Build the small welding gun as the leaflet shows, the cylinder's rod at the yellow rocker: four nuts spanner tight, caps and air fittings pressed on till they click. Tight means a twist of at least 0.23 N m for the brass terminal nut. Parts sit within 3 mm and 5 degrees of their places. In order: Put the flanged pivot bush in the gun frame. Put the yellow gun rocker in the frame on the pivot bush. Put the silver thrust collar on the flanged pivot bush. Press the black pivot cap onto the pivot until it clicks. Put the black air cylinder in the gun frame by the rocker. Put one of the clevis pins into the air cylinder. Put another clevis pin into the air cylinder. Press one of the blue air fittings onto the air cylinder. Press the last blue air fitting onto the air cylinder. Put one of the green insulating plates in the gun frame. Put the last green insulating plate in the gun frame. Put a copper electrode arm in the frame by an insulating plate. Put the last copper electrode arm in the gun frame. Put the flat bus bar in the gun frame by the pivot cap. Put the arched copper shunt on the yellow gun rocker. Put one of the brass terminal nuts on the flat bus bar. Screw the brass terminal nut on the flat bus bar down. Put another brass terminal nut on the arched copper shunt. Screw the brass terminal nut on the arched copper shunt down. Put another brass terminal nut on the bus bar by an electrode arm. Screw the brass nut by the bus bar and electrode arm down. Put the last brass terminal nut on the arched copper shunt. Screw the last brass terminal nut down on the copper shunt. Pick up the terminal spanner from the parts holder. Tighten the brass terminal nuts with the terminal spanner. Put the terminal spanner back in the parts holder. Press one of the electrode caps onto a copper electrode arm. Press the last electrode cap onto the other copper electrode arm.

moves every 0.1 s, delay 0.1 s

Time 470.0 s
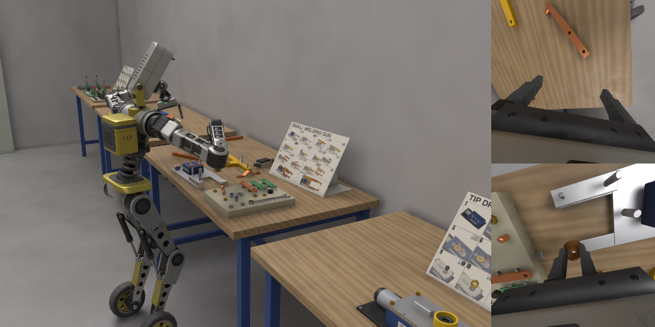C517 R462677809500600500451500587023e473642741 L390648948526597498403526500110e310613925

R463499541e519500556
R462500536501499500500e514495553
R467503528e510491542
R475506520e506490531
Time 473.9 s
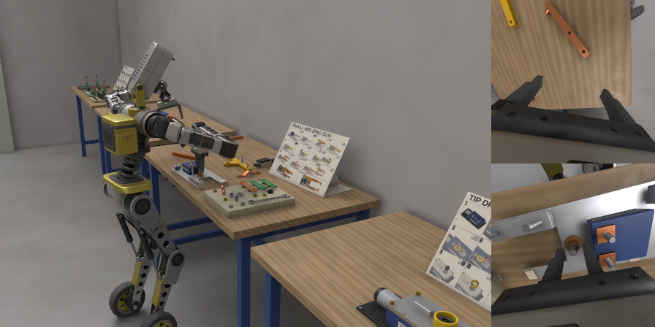C517 R442681828500600500449500586036e481636768 L390648948526597498403526500110e310613925

R507474511499509500500e506478510
R512486517499514500540e504482511
R514495520500517500540
R515501522500518500540
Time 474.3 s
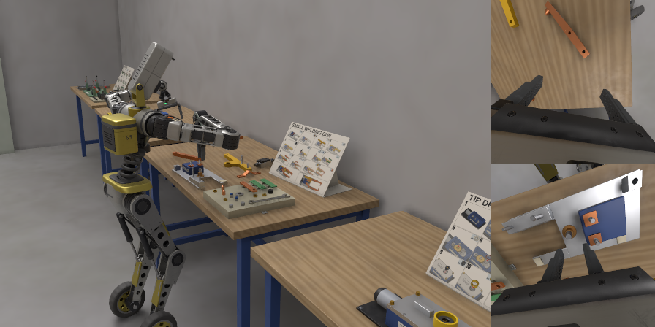C517 R446671835500600500467500594076e483629773 L390649948526597498403526500110e310613925

R516504522500518500534
R516506522500518500500
R515506522501518500500
R515507522501518500500
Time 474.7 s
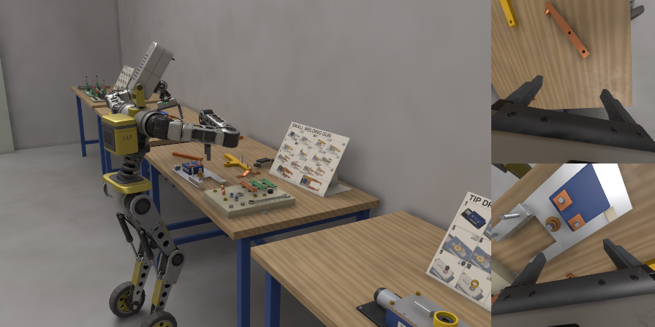C517 R453674845499600500494500600110e482630779 L390648948526597498403526500110e310613925

R516507522500518500500
R515507522500518500500
R515507522501518499500
R515507521501518499500
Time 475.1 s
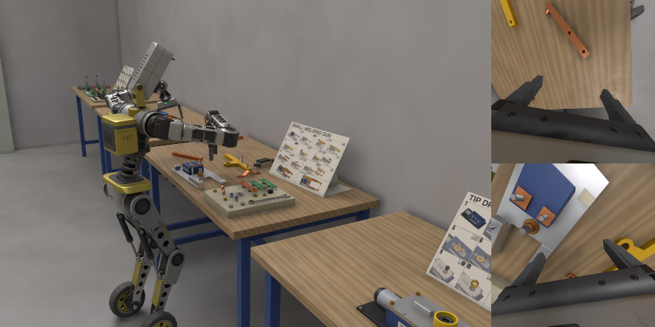C517 R459676853499600500519500598110e480631786 L390648948526597498403526500110e310613925

R515507521500518500500
R515507522500518500500
R515507522500518499500
R515507522500518499500
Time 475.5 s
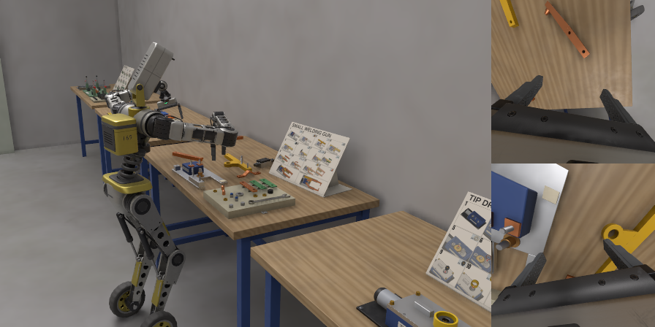C517 R466680863499600500545501589110e478632793 L390648948526597498403526500110e310613925

R516506522501518500500
R516507522501518500500
R515507522500518499500
R515507522500517499500
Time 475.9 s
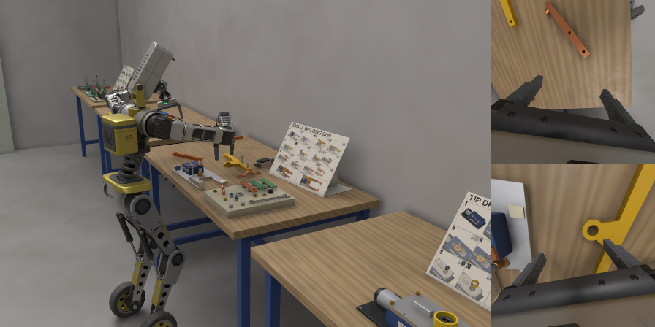C517 R473683873499600500569501573110e475633802 L390648948526597498403526500110e310613925

R515506522501517499500
R515507522501518500500
R515507522500518500500
R512505517500513499500
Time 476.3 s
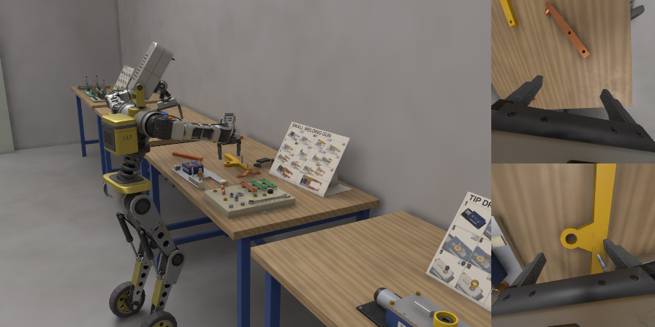C517 R479686882499600500586501551110e468632813 L390648948526597498403526500110e310613925

R505502508501506499500
hold
hold
R501500500500500500500
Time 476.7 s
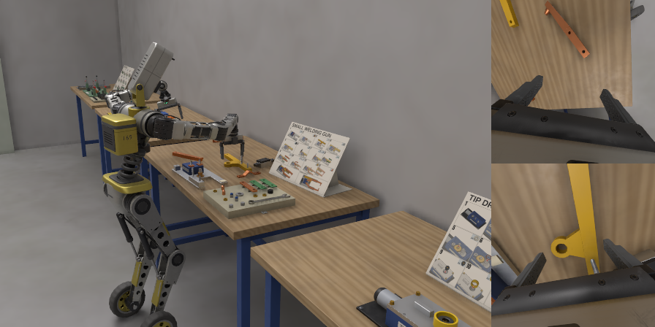C517 R482687886500600501590500543110e467631815 L390648948526597498403526500110e310613925

hold
R500500500
hold
hold
R500510499
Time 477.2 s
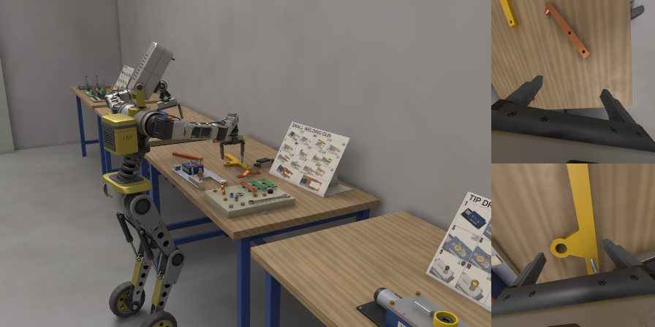C517 R482687886500600500590500543110e467631815 L390648948526597498403526500110e310613925

R500520498500501500500
R500524498
R500522500
R499513500
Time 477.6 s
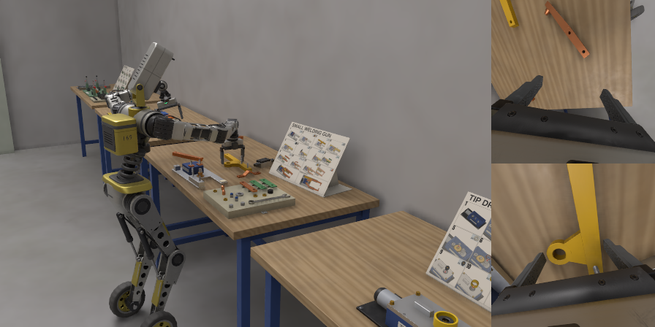C517 R482696885500600500591500543110e466636815 L390648948526597498403526500110e310613925

R500504500
R500500500
R500500500500500500460
R500500500500500500460
R500500500500500500460
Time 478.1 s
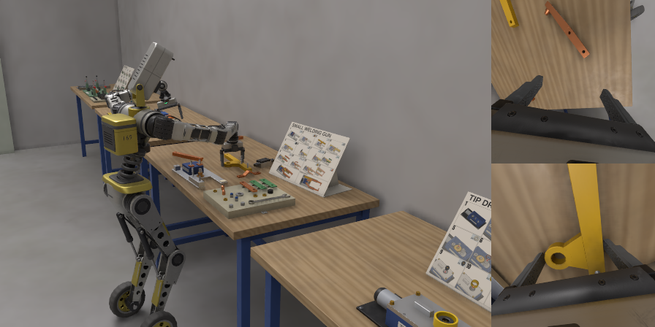C517 R482697885500600500591500543100e466636815 L390648948526597498403526500110e310613925

R500500500500500500490
R500500500500500500490
R500500500500500500490
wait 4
R498487497
R494475492
R488467482501499499500
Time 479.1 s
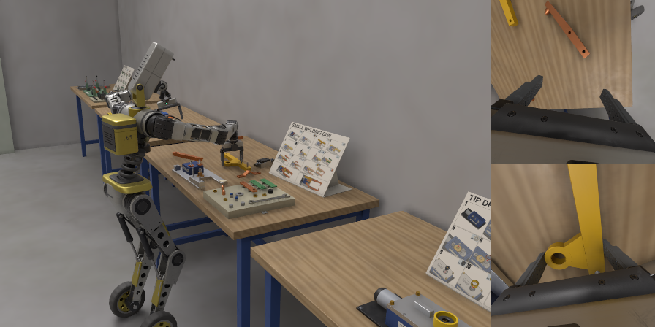C517 R481693883500600500591500542101e468635812 L391649948526597498403526500110e310613925

R481468471500498500500
R478472465500498500500
R476476463500498500500
R476478463500498500500
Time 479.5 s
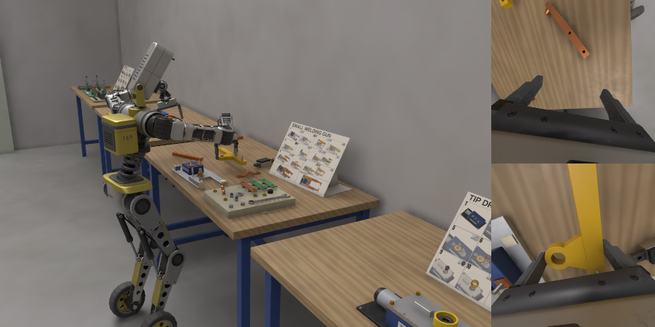C517 R471681869500600500589500545101e477633797 L391649948526597498403526500110e310613925

R476478463500498500500
R475480462500498500500
R474483461500498500500e508493471
R474488460500498500500e507491470
